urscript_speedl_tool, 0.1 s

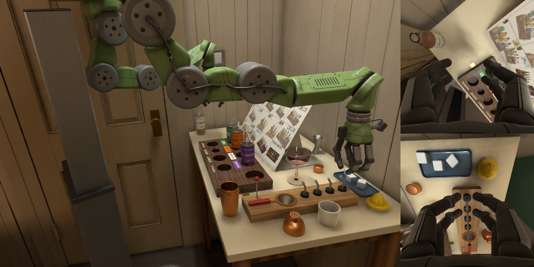R 430 416 700, 0 100 0, 15 0 -99, 20, tips 18 -18 147, 18 18 146, -18 18 146, -18 -18 147. L 43 326 1236, 8 99 14, 89 -1 -46, 58, tips 19 37 146, 18 -37 146, -18 -38 146, -18 38 146. Base. Camera 529, -3 36 93, 100 7 0

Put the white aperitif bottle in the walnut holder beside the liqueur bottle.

speedl(in_tool([0.000, 0.000, 0.000, 0.00, 0.00, 0.00]), a=5) # right
rq_move(215) # right
set_thumb([0.000, 0.000, 0.000]) # right
set_index([0.000, 0.000, 0.000]) # right
set_middle([0.000, 0.000, 0.000]) # right
set_ring([0.000, 0.000, 0.000]) # right
speedl(in_tool([0.092, -0.234, 0.047, -0.08, -0.03, 0.59]), a=5) # left
rq_move(136) # left
set_thumb([0.000, 0.000, 0.000]) # left
set_index([0.000, 0.000, 0.000]) # left
set_middle([0.000, 0.000, 0.000]) # left
set_ring([0.000, 0.000, 0.000]) # left
set_base([0.000, 0.000, 0.00])
